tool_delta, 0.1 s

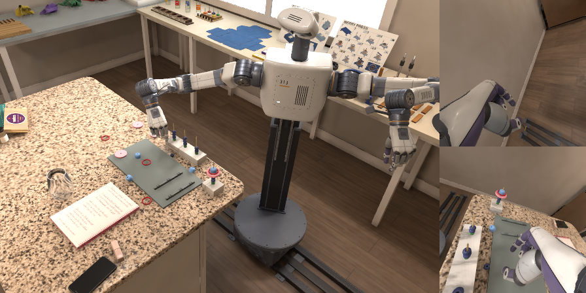R -215 936 1256, 13 99 8, 35 3 -94, 21, tips 15 20 124, 15 69 125, 6 43 74, -10 40 66, -21 39 59. L 607 791 925, 0 100 0, -5 0 100, 14, tips 15 -26 125, 15 -67 125, 6 -43 74, -10 -40 66, -21 -39 60. Base. Camera 1072, 2 62 79, 100 -3 0

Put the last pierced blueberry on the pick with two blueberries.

R498500532503505481489t501511498i501491497m500500499r500500499l500500500 L500500500500500500499t500500500i500500500m500500500r500501499l500500500 B500500500
